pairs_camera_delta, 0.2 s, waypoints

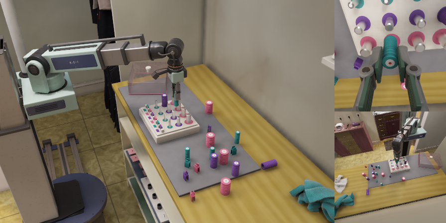R 41 -71 1540, 4 82 56, -31 -53 79, 20. Base. Camera 1854, -3 -82 -57

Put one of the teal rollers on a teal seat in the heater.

position x=-52 y=-32 z=+36 rotation rx=+0.4 ry=-1.0 rz=-0.3 grip=-7 | base forward=+0 left=-1 turn_left=+0.0
